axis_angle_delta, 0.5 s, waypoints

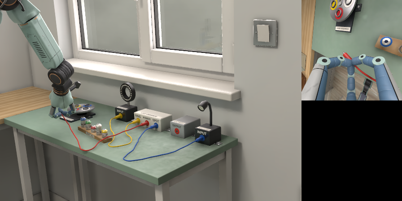R 452 178 74, 19 56 -81, -20 -78 -59, 1, tips 0 -8 130, 9 3 133, -9 3 133. Base. Camera -295 -1435 601, 58 77 -27, 79 -61 -6

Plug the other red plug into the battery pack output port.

position: -0.1 -11.3 6.1; rotation: -0.06 -0.03 -1.00 20.9; gripper: 0.0; thumb: 0.0 0.6 -0.3; index: -1.4 -0.6 -1.1; middle: 1.4 -0.6 -1.1
base: 0.0 0.0 0.0
